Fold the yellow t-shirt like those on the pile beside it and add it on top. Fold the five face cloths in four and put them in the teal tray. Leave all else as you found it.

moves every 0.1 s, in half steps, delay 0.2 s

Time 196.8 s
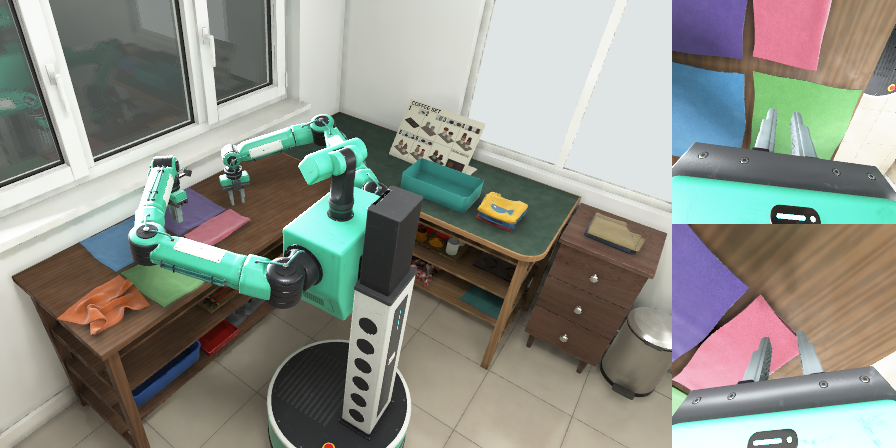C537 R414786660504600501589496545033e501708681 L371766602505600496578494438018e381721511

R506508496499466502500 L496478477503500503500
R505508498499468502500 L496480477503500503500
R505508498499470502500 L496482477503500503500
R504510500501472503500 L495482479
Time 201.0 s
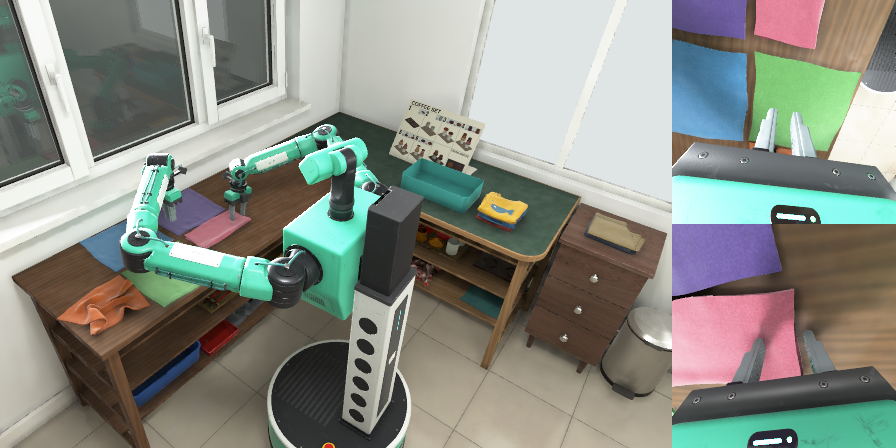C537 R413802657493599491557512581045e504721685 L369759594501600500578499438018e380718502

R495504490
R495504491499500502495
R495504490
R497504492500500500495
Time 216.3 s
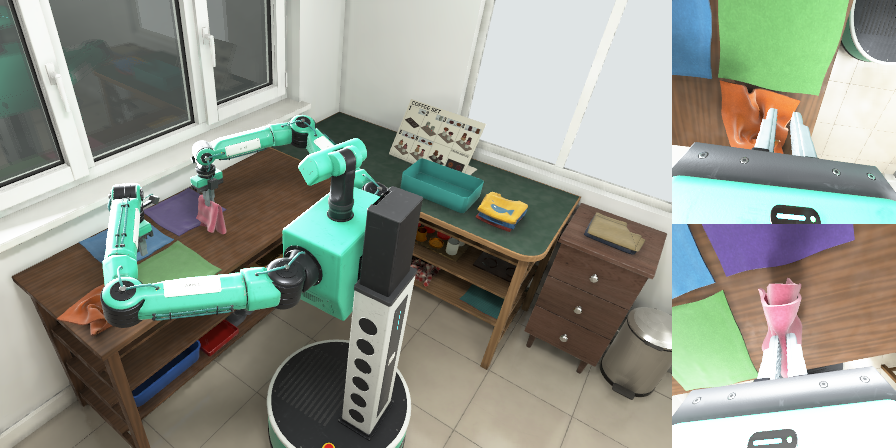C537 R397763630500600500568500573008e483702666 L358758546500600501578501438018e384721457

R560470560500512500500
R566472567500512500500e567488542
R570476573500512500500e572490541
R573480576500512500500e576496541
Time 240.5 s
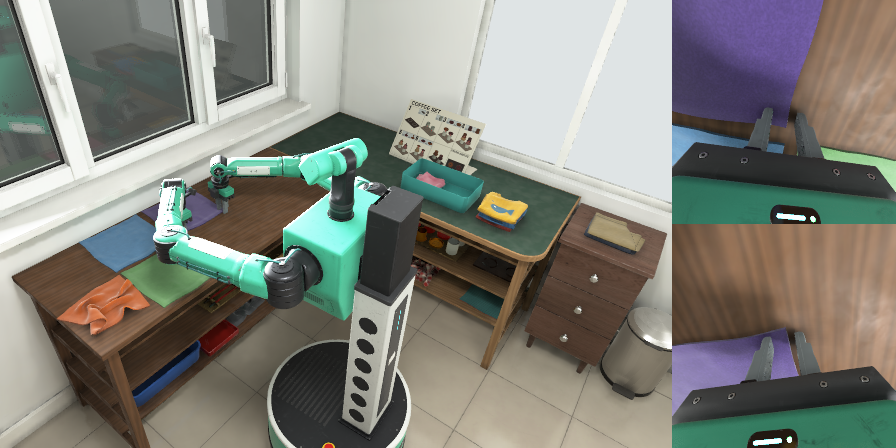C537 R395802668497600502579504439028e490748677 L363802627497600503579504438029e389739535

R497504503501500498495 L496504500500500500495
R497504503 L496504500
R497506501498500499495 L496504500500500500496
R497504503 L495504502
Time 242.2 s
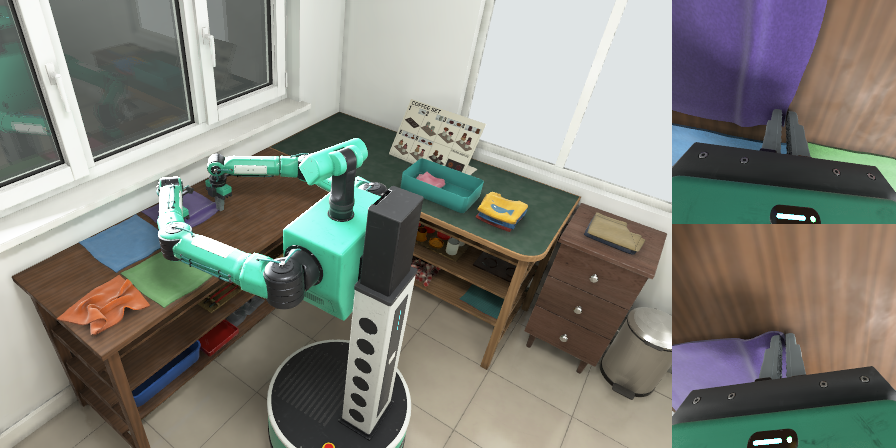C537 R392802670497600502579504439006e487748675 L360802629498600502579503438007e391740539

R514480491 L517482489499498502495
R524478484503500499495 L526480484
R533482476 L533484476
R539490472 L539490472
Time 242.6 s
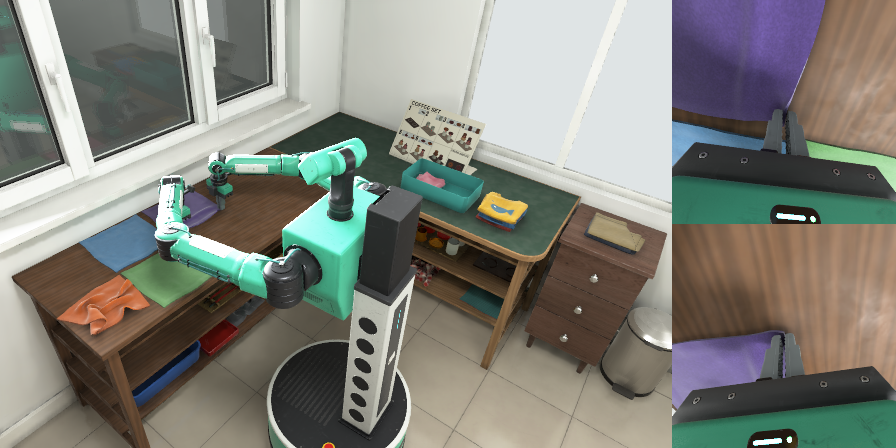C537 R395799668497600502579504439003e490747677 L363799627497600502579504439002e389738535

R544496470 L544494470
R547496467 L547496467e485498466
R547496467 L548498465e486494464
R547498467 L547498467
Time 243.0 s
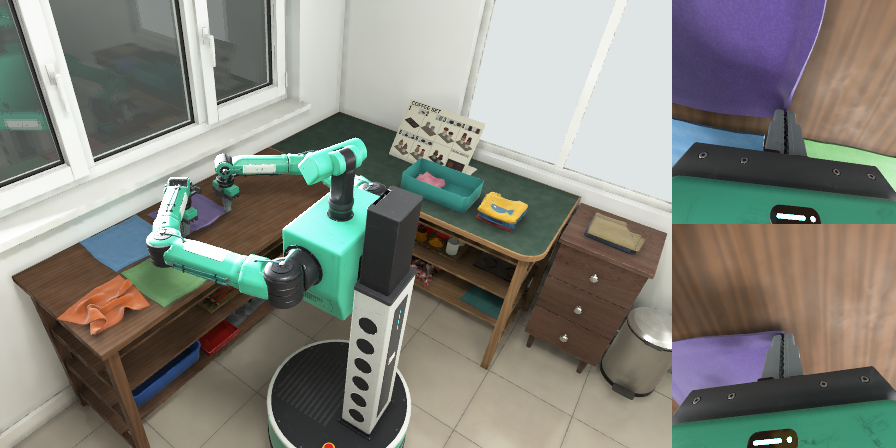C537 R404798662497600503579504439003e497747681 L372798621496600502579504439002e385737527

R547500469 L547498469
R544498470 L544496470
R544498470 L544498470
R542498469 L544498470
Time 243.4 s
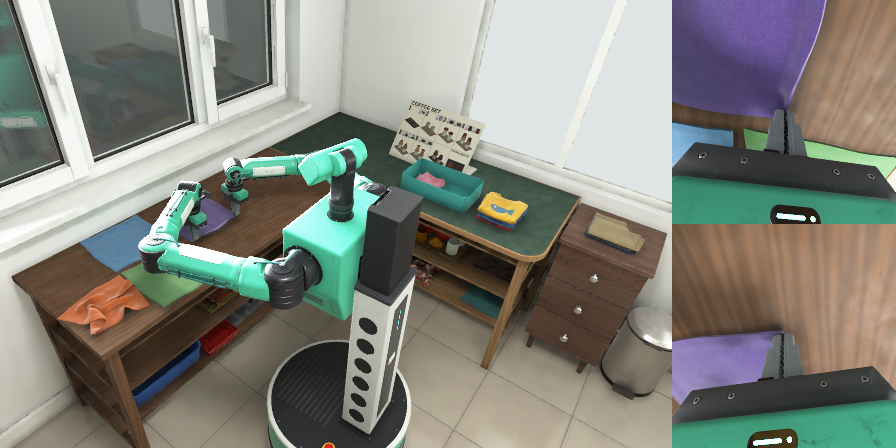C537 R415798655497600503579504439003e504749685 L383797614497600502579504439002e383737519

R544498470 L544498470
R544498470 L544498470
R544498470 L544500470
R544500470 L543500472e495498479
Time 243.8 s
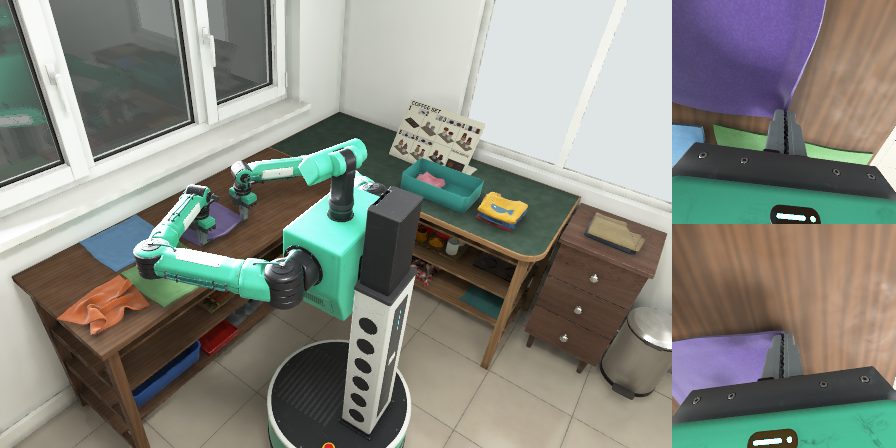C537 R425797649497600503579504439003e510749687 L393797607497600502579504439002e381737514

R544500470 L543498472e497496486
R544498470 L544498470e497498486
R544498470 L546500471
R543498472 L546498471
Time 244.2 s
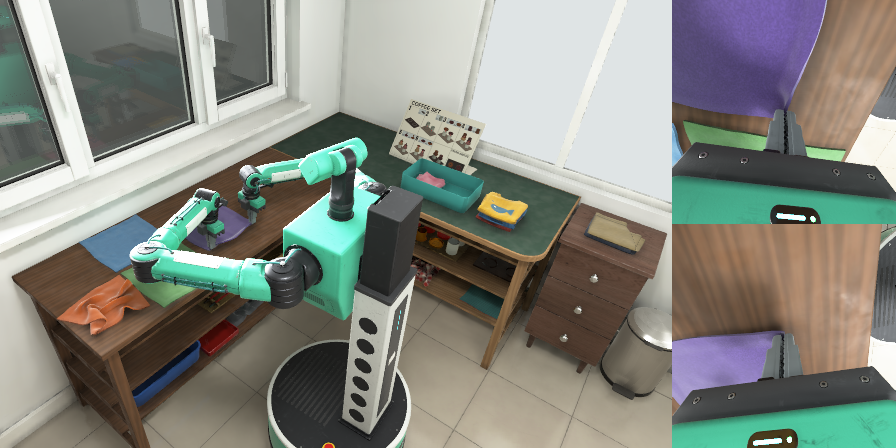C537 R433798643497600503579504439003e515750688 L401798602497600502579504439002e380737510

R543498472 L544496470
R544498470 L543498472
R541500471 L543500474
R537500476 L537500476
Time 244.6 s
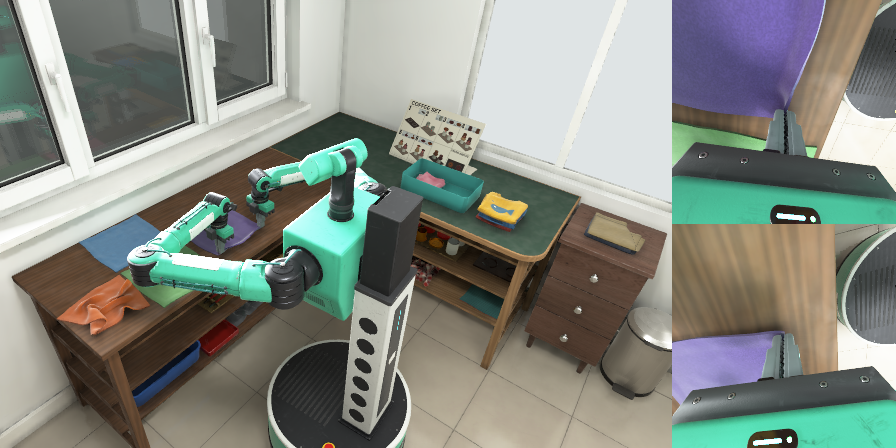C537 R443797636497600503579504439003e519751690 L411797595497600502579504439002e380737507

R529498481 L527498481
R518498486 L518498486
hold
R503498497 L503500497
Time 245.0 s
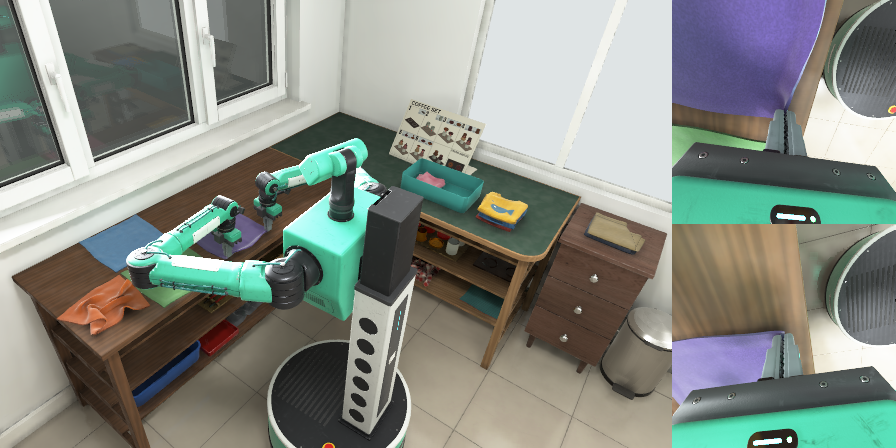C537 R449798633497600503579504439003e522751690 L417797592497600502579504439002e379738506

R501498498
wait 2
L501498498502500501500
R500494500 L498494499
R496484500498502499500 L495484502500500500500
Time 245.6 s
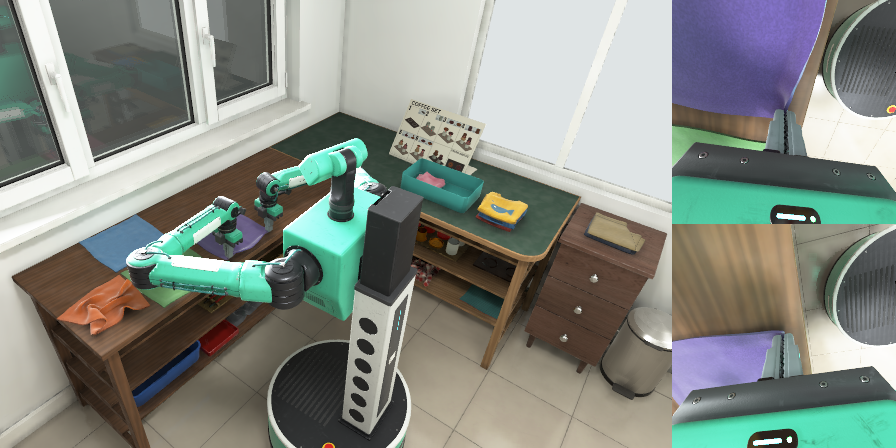C537 R449798633498600503579503439003e522751690 L417798592497600502579504439002e379738505

R490472505 L491472507499502497500
R483462511499502497500 L486462509499502497500
R480456514497502497500 L478456513499502497500e501472509
R476450516497502497500 L474452516497502497500
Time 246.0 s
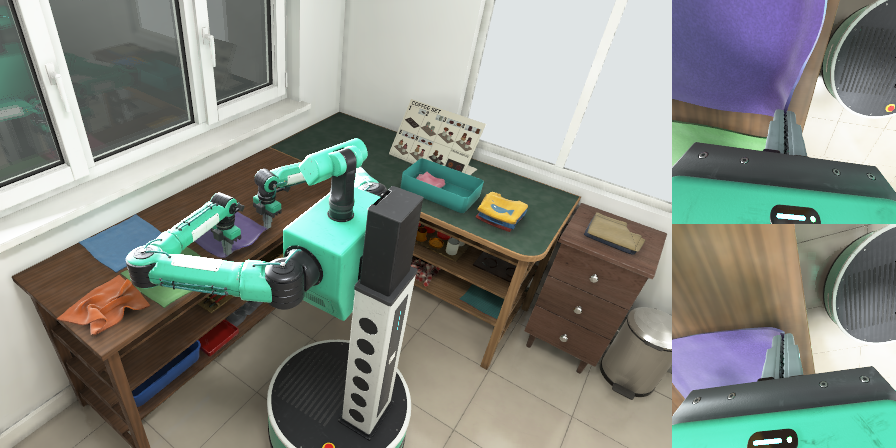C537 R446792634499600501578502438003e520749690 L415792593498600501579502438002e379736506

R475450520497500497500 L473450519497500497500
R472452521497500497500 L472452521497500497500
R472456523497500497500 L470456522497500497500
R469464524497500497500e482468497 L469464524498500495500
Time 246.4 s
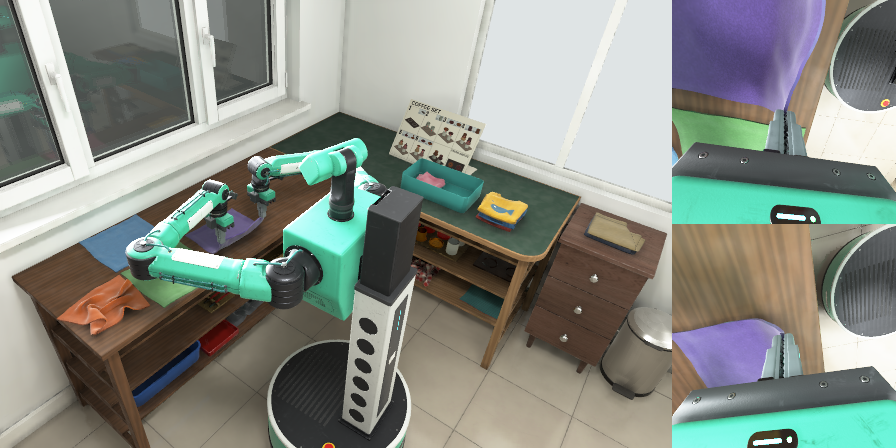C537 R441782639502600499578498437003e516744690 L409782597501600499578499438002e380730509

R466472527496500494500e478458496 L466472527496500494500
R460476530496500494500e473468492 L460476530496500494500
R458480531494500493500e469482490 L458482531496500494500
R459486533494500493500e468484488 L457486533496500494500
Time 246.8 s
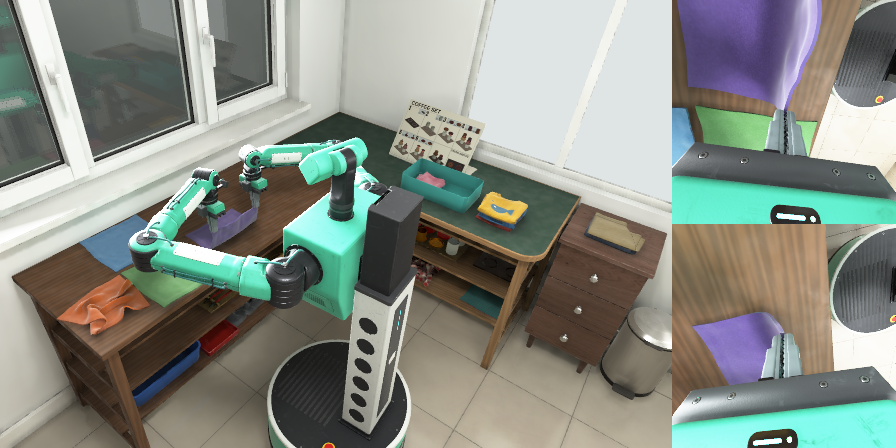C537 R433776645506600495578493438003e512737689 L401776604506600496578493438002e381726514

R459494533494500493500e468476489 L457494533494500493500
R459500533494500493500e466476487 L457498533494500493500
R460510531495500491500 L458514531493500491500
R457512533495500491500 L457514533493500491500
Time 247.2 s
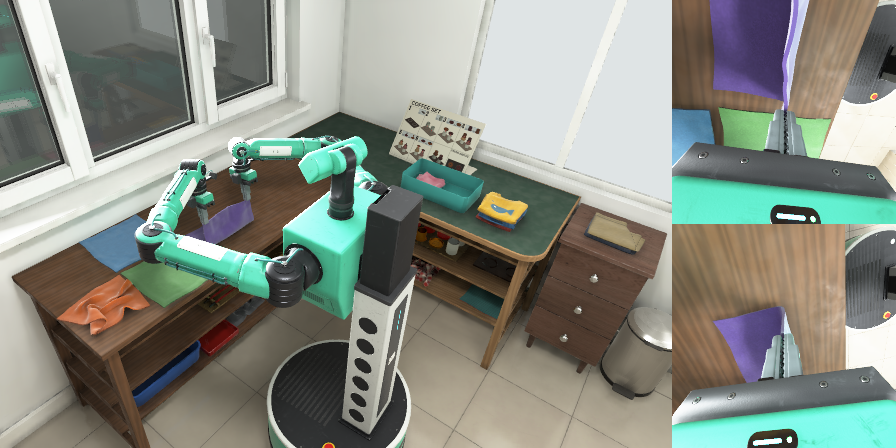C537 R423775653511599490577485438003e506733687 L391775611511599491577486438002e384727522

R460520530495500491500 L460522530494500493500
R466522527494500493500 L463524528494500493500
R468528526494500493500 L466530525494500493500
R469536524494500493500 L470536522494500493500
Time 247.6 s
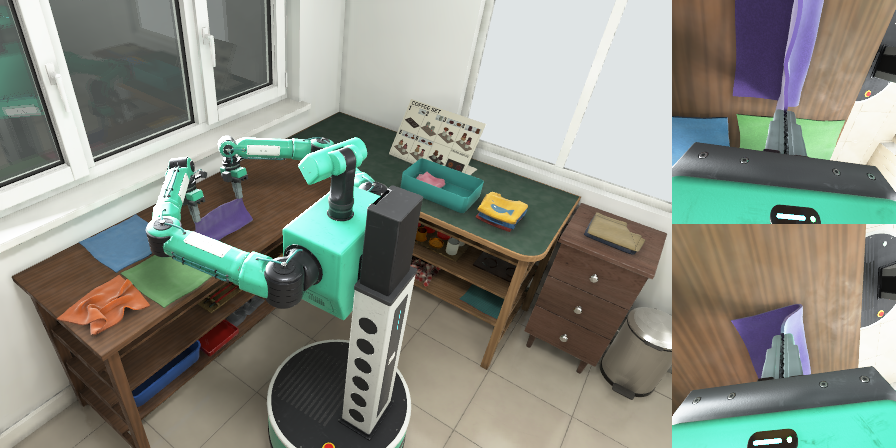C537 R414779660518597486576477439003e497734682 L382779619518597486576477439002e388730534

R470542521495500491500 L472542521494500493500
R476544516497500492500 L476548516496500494500
R484546513496500494500 L483548511496500494500
R488546508495500496500 L489546506495500496500
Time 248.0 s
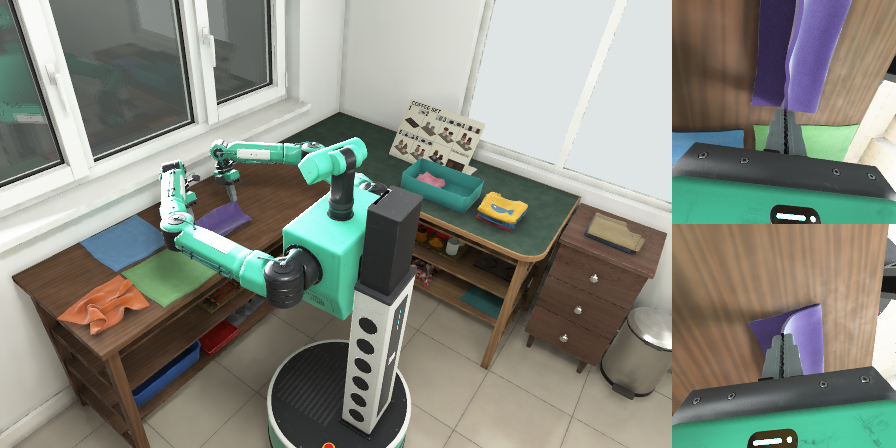C537 R408788665524595481574470440003e489738677 L376788624524595482575470441002e395735545

R492538503497500497500 L494540504
R497528501 L497530501498500499500
R501516498 L500516496
L501504496
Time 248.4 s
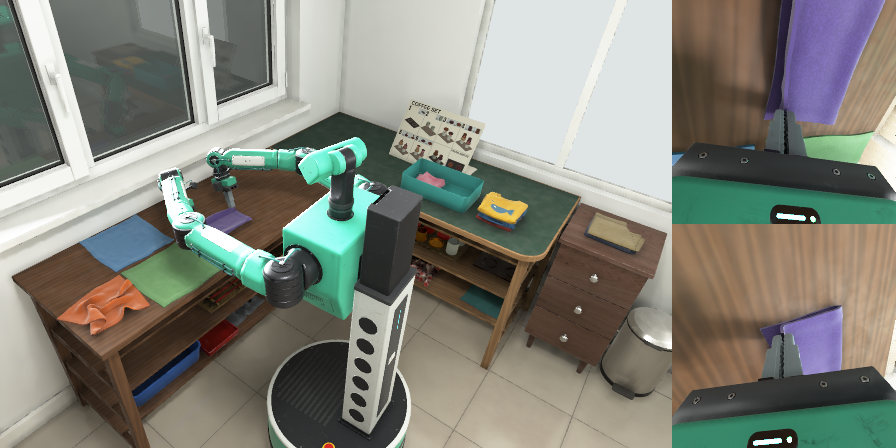C537 R406797667526594479574466441003e486742674 L374797626526594479574467441002e400739552

L501500496
hold
R501498498499500497500
hold
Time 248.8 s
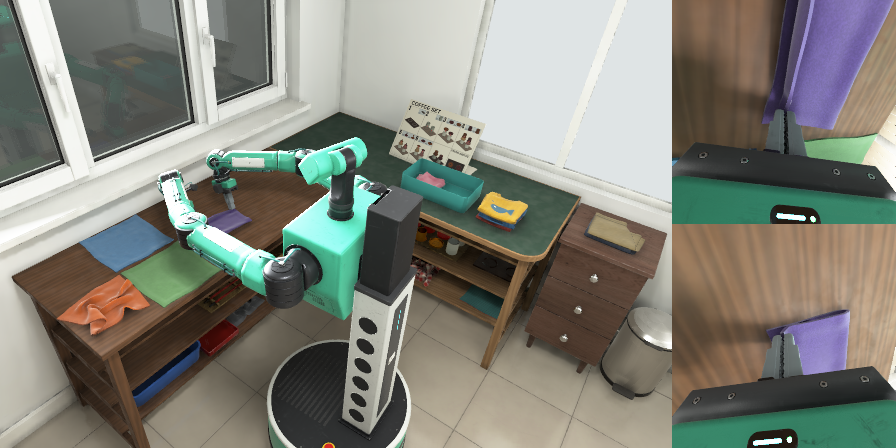C537 R406798667526594479574467441003e486742674 L374798626526594479574467441002e401740553

L501498496501500498500
hold
hold
hold
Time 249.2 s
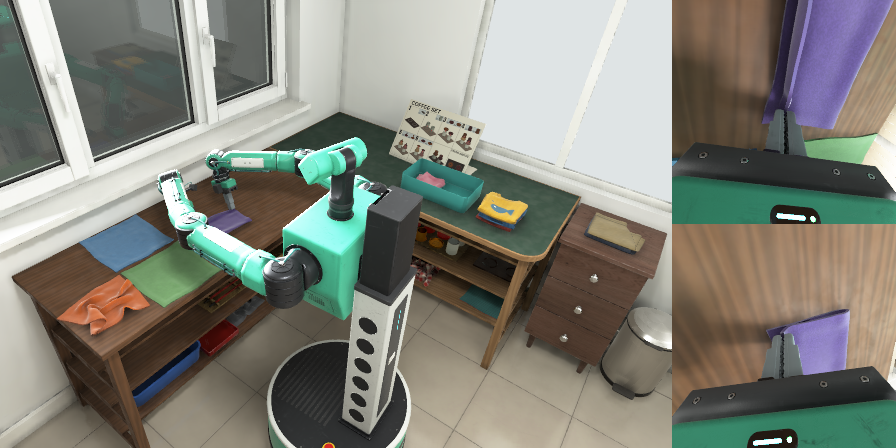C537 R406798667527594479573466441003e485742674 L373798626527594479574466441002e401740553

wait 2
L501500496
R501500498 L501502498
L499502497498502499500
R501500498 L499502497
hold
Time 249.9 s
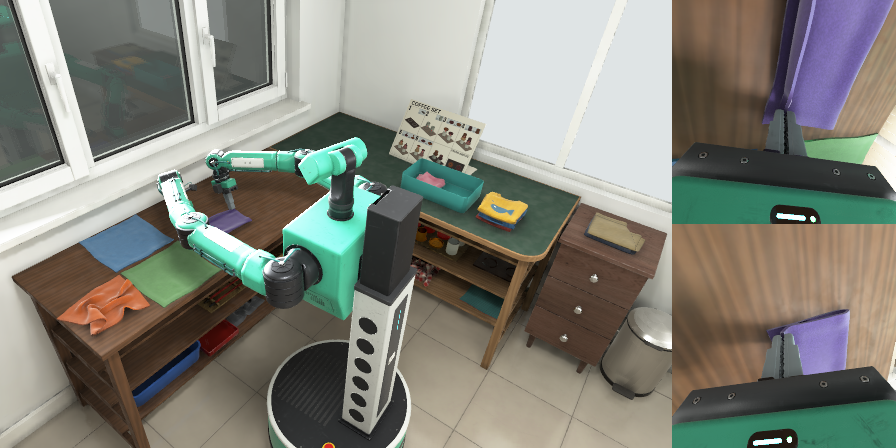C537 R406798667527594479573466441003e485742674 L373798626527594479573466441002e402740555

L502500494
R501498498
hold
hold
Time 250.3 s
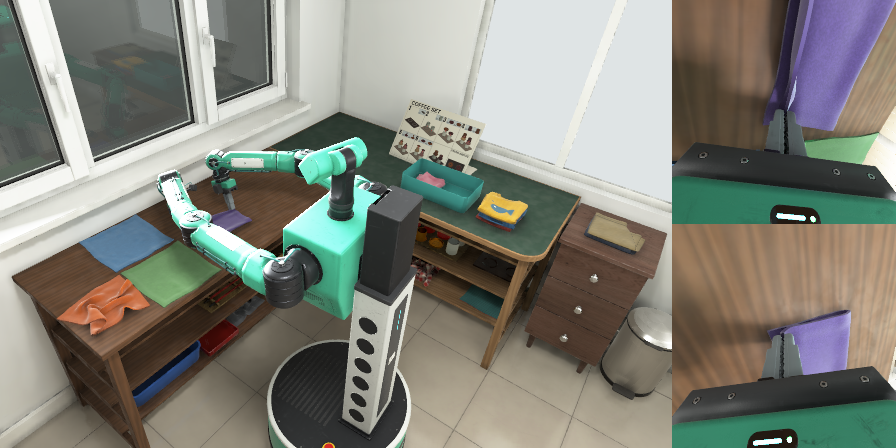C537 R406798667527594479573466441003e485742674 L373798626527594478573465441002e403740555

hold
R498498499499500502510 L501500498500498500510
R497498501499500502513 L498498499500498500513
R497498501 L498498499
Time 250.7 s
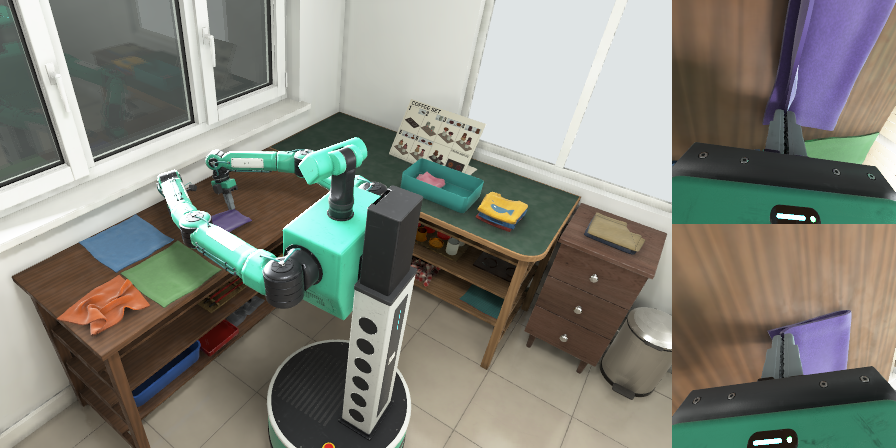C537 R405798667526594478574466441003e485742674 L373799626527594479573465442005e404740556

R496494500502498501500 L498492499501500503500
R493474502502496501500 L496474499
R493454502503494503504 L493454497503500503500
R496452494505484509500 L497450490506500507500
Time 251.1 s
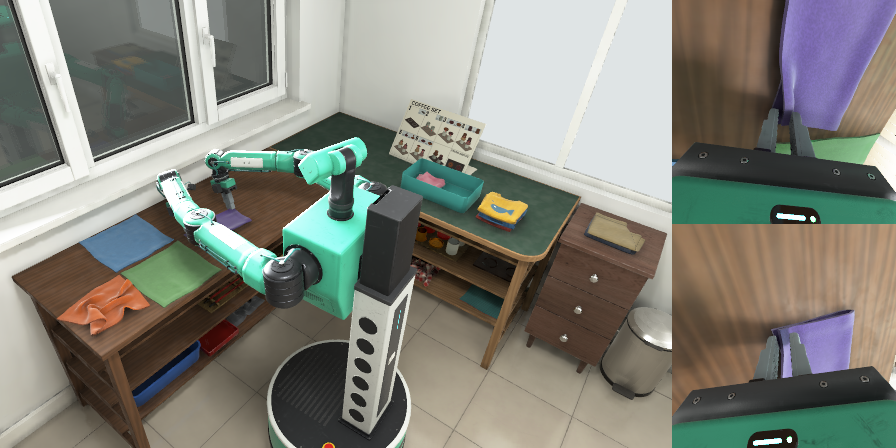C537 R404795668526594479575467443020e484741673 L371795627526594479574466442015e406739559

R501462487508476514504 L500456478507500509503e445472438
R501468477507474516500 L498460467509500510500e443474426
R504470474507472516504 L498462461509500510500e449482428
R503474471508472514500 L498464456509500510500e456482427
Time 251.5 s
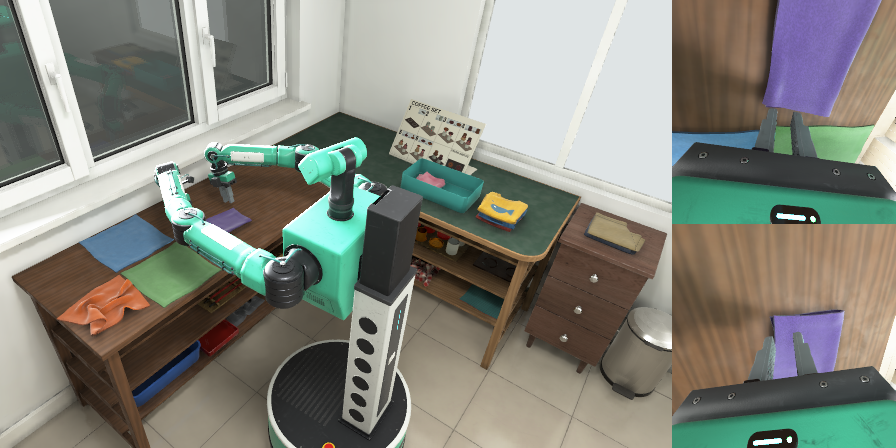C537 R404788666520597487585476453024e487737675 L370787624520597483576474440018e396733546

R501478470508472514503 L499468454507500509500
R498486471507472516500 L498470456507500509500
R499492474506472513503 L498470461508500507500
R498496478503472508500 L499472463507500505500
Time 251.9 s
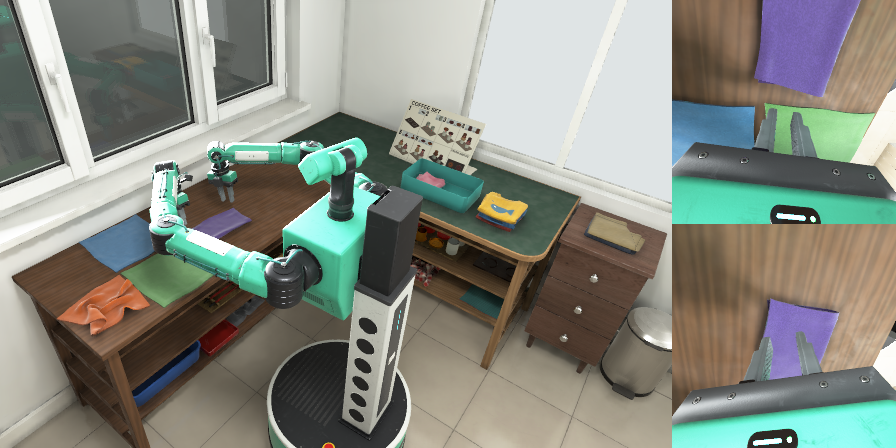C537 R403784660511599496595488472031e490734678 L369780615512599489577484439018e387728530

R498498478500470504504 L499474463503500503500
R498498478499468504500 L499474463501500503500
R500498478499468502503 L499474463503500503500
R498500478499468502500 L499474463503500503500
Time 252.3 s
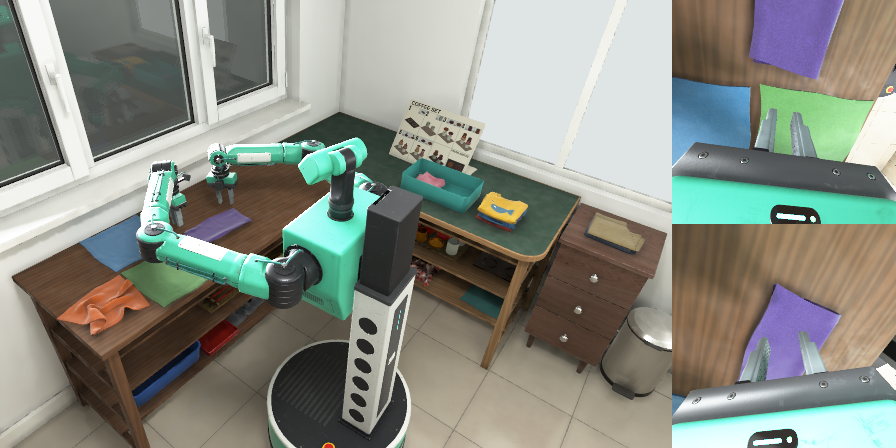C537 R403784655507600499600493494038e490734678 L368775607509599493578488438018e383726519

R498500478499468502503 L498474463501500503500
R498500478499468502500 L499474465501500503500
R499500480499468504503 L499476465503500503500e494486465
R497500480499470504500 L499476463
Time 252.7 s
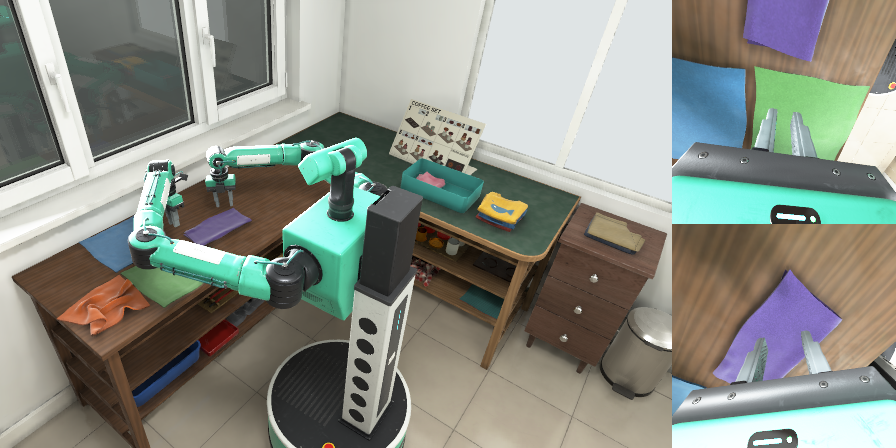C537 R402784651505600500598495519044e489734677 L368770600506600495578492438018e381724510

R497502480499470502503 L499478463501500503500
R495504479499468502500 L499478463503500503500
R497504480499468502504 L499478463
R497504480499468502500 L499480463501500503500
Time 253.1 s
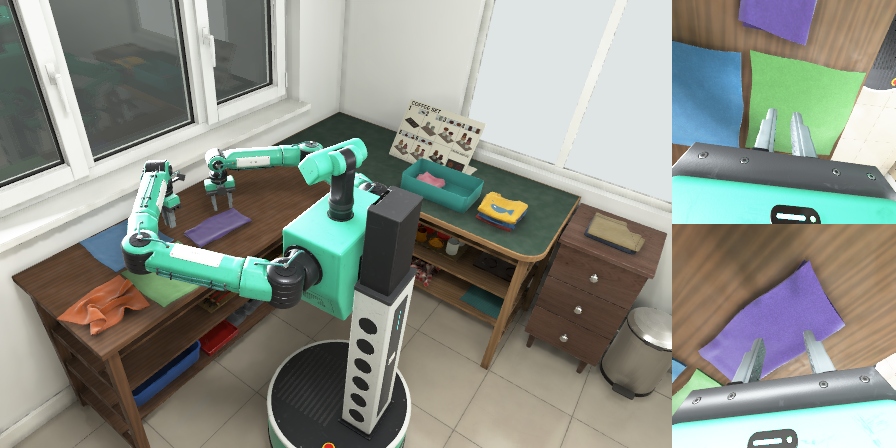C537 R401785646503600500590497544054e488735677 L367764591504600497578495438018e379721501

R497504481499468502503 L499482463503500503500
R494506483499468504500 L499484463
R494508483499468504500 L499484463501500503500
R493508484499470502500 L500486468501500503500
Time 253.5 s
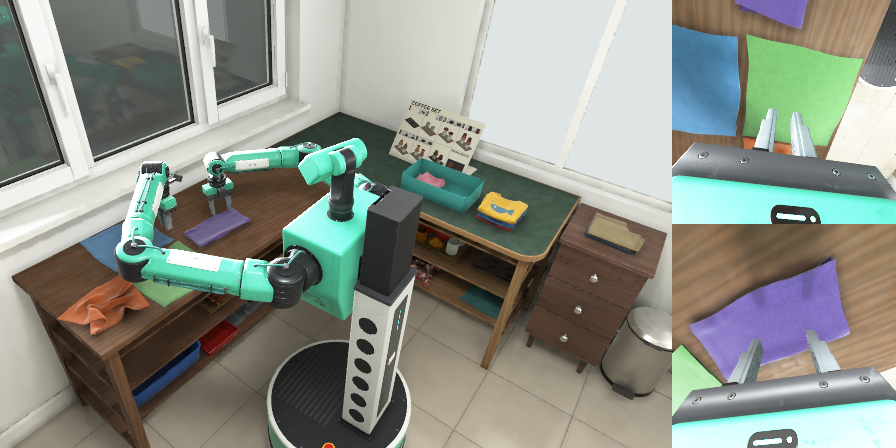C537 R400786642501600500576499565057e487736676 L366761583502600499578498438018e379720493

R494508487499474502504 L499486470503500503500
R495506490499480502500 L499490476
R498504493499486502500 L500492483
hold
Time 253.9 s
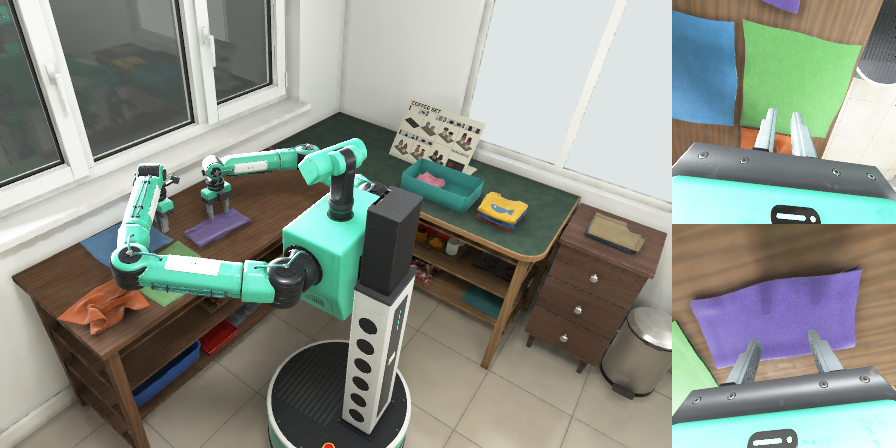C537 R398788639500600499564500577061e485737674 L366759578500600500578500438018e379720486

hold
hold
hold
hold
L504498500
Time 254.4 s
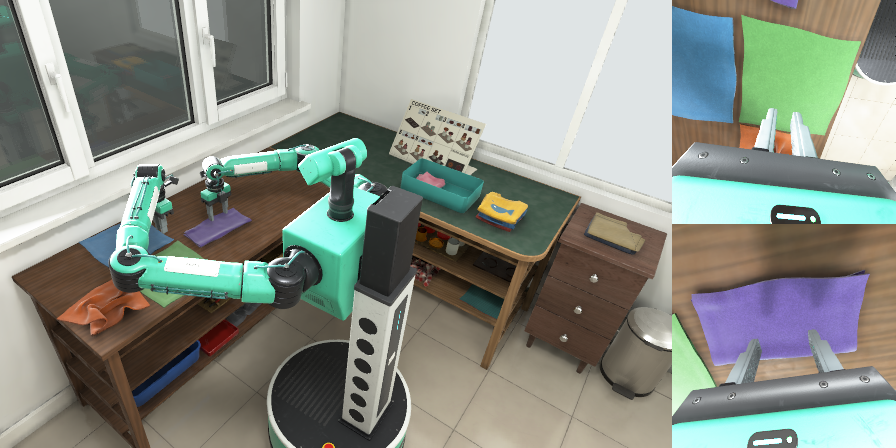C537 R398789639500600499562501578061e485737674 L366759577500600500578500438018e379720485

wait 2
L502498501
hold
R503500499
R501506496500502500500
R500512494502504501500
R500522494502506501500
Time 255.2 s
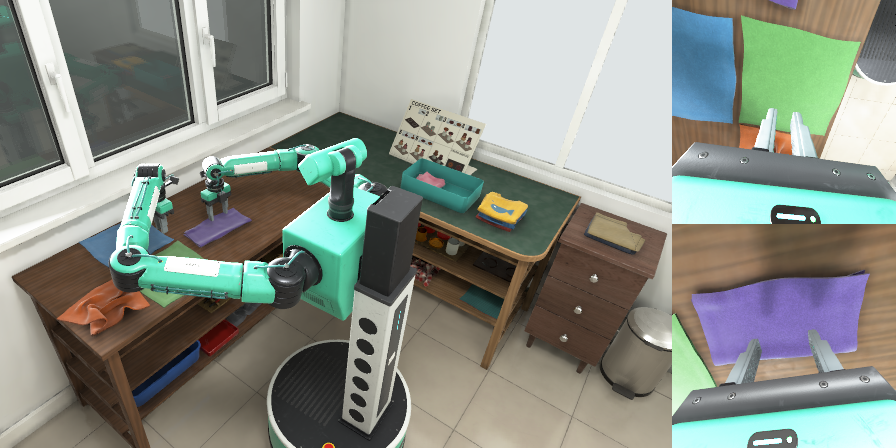C537 R398789639500600499562501578061e485738674 L366759577500600500578500438018e379720485

R500532494500508500500
R501534496500506500500
R501532498
R503524499
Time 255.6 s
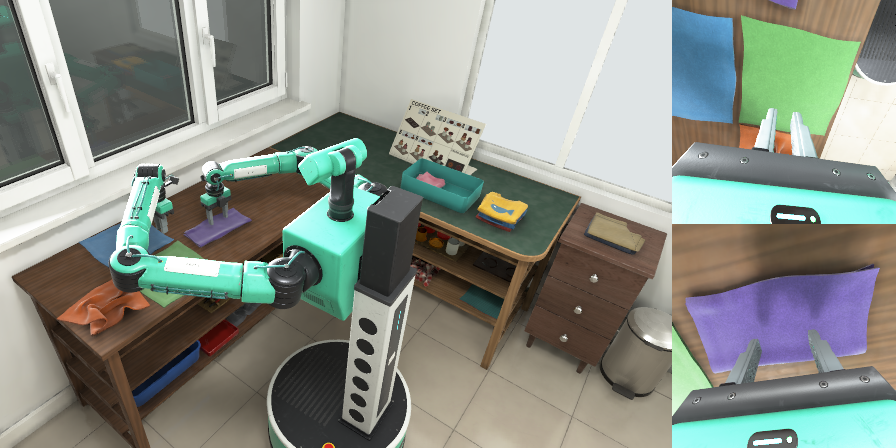C537 R398795638500600500566500575061e485741674 L366759577500600500578500438018e379720485

R503516499
R502506501
hold
hold
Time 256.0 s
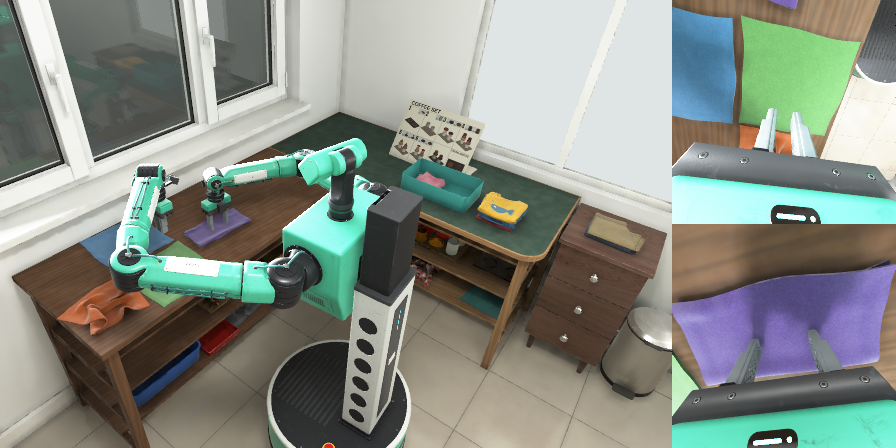C537 R398800638500600500566500575061e485743673 L366759577500600500578500438018e379720485

hold
hold
hold
R504498501
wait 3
R501502498
